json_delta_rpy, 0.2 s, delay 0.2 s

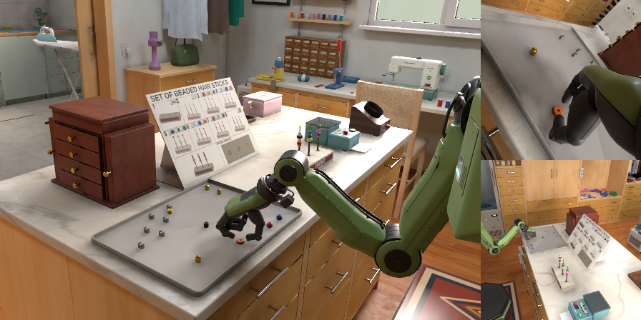R 528 -147 10, 1 -9 -100, 99 16 0, 13, tips 18 27 106, 17 67 107, 6 43 74, -10 40 66. Base. Camera 279 697 551, 27 -89 -36, -95 -31 4

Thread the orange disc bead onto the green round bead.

{"arm": {"position": {"x": -0.1, "y": -0.5, "z": 0.3}, "grip": 0.12, "thumb": {"thumb_x": 0.0, "thumb_y": 2.0, "thumb_z": 0.0}, "index": {"index_x": 0.1, "index_y": -1.7, "index_z": 0.3}}}
